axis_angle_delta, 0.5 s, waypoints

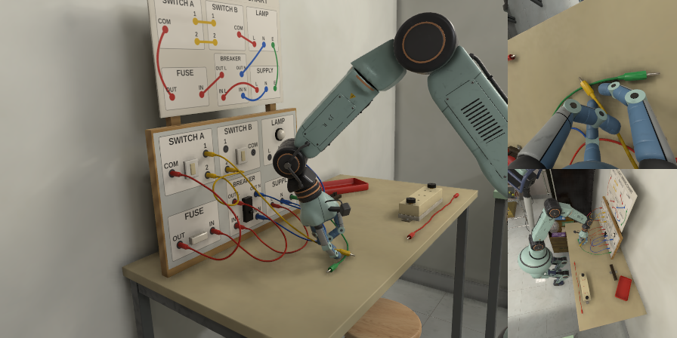R 366 21 25, -28 -31 -91, 61 67 -41, 29, tips 0 29 102, 17 10 147, -16 9 147. Base. Camera -84 804 425, 65 -73 -21, -75 -66 -6

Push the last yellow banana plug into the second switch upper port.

position: 0.0 0.0 0.0; gripper: 0.4; thumb: 0.0 -0.1 0.0; index: -1.9 -1.1 -1.0; middle: 1.9 -1.1 -1.0
